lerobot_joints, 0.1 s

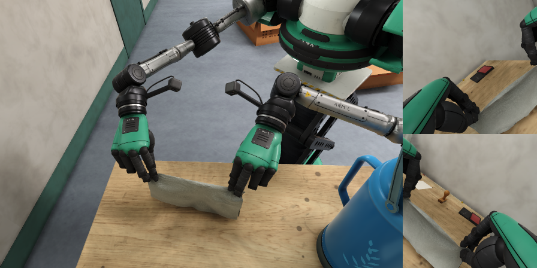R joints 80 10 -48 45 88 -53 -38, 713 16 1017, 17 39 -91, 55 72 41, 0, tips 17 34 124, 24 47 125, 7 45 124, -10 43 56, -22 42 51. L joints 80 44 -73 113 19 -90 87, 599 160 1018, 42 7 -90, -82 -38 -42, 0, tips 15 -40 125, 24 -47 125, 6 -50 125, -10 -43 56, -22 -41 51. Torso joints 247. Camera 799 320 1464, -41 -53 -74, -75 65 -5
{"right_j1.pos": 79.6, "right_j2.pos": 10.5, "right_j3.pos": -48.1, "right_j4.pos": 45.1, "right_j5.pos": 88.5, "right_j6.pos": -52.8, "right_j7.pos": -37.8, "right_grip.pos": 0, "right_thumb_x.pos": 16.6, "right_thumb_y.pos": 33.5, "right_thumb_z.pos": 124.2, "right_index_x.pos": 23.6, "right_index_y.pos": 47.4, "right_index_z.pos": 124.8, "right_middle_x.pos": 6.7, "right_middle_y.pos": 45.2, "right_middle_z.pos": 124.5, "right_ring_x.pos": -9.8, "right_ring_y.pos": 43.1, "right_ring_z.pos": 56.1, "right_little_x.pos": -22.2, "right_little_y.pos": 41.7, "right_little_z.pos": 51.0, "left_j1.pos": 79.6, "left_j2.pos": 44.4, "left_j3.pos": -73.3, "left_j4.pos": 112.9, "left_j5.pos": 18.7, "left_j6.pos": -89.7, "left_j7.pos": 86.7, "left_grip.pos": 0, "left_thumb_x.pos": 15.5, "left_thumb_y.pos": -39.8, "left_thumb_z.pos": 124.8, "left_index_x.pos": 23.9, "left_index_y.pos": -47.0, "left_index_z.pos": 124.6, "left_middle_x.pos": 5.8, "left_middle_y.pos": -50.1, "left_middle_z.pos": 125.4, "left_ring_x.pos": -9.9, "left_ring_y.pos": -42.5, "left_ring_z.pos": 56.3, "left_little_x.pos": -21.7, "left_little_y.pos": -41.4, "left_little_z.pos": 51.0, "t1.pos": 246.8}

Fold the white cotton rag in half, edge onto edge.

{"right_j1.pos": 79.6, "right_j2.pos": 10.4, "right_j3.pos": -48.0, "right_j4.pos": 45.0, "right_j5.pos": 88.5, "right_j6.pos": -52.8, "right_j7.pos": -38.0, "right_grip.pos": 0, "right_thumb_x.pos": 16.2, "right_thumb_y.pos": 44.2, "right_thumb_z.pos": 120.5, "right_index_x.pos": 21.5, "right_index_y.pos": 41.5, "right_index_z.pos": 122.8, "right_middle_x.pos": 6.0, "right_middle_y.pos": 41.0, "right_middle_z.pos": 122.3, "right_ring_x.pos": -9.9, "right_ring_y.pos": 42.8, "right_ring_z.pos": 56.3, "right_little_x.pos": -22.0, "right_little_y.pos": 42.1, "right_little_z.pos": 50.8, "left_j1.pos": 79.6, "left_j2.pos": 44.5, "left_j3.pos": -73.3, "left_j4.pos": 113.0, "left_j5.pos": 18.7, "left_j6.pos": -89.7, "left_j7.pos": 86.7, "left_grip.pos": 0, "left_thumb_x.pos": 16.5, "left_thumb_y.pos": -54.7, "left_thumb_z.pos": 119.8, "left_index_x.pos": 21.7, "left_index_y.pos": -41.3, "left_index_z.pos": 122.7, "left_middle_x.pos": 5.8, "left_middle_y.pos": -43.1, "left_middle_z.pos": 122.3, "left_ring_x.pos": -10.1, "left_ring_y.pos": -42.9, "left_ring_z.pos": 56.6, "left_little_x.pos": -21.4, "left_little_y.pos": -41.6, "left_little_z.pos": 51.7, "t1.pos": 246.8}
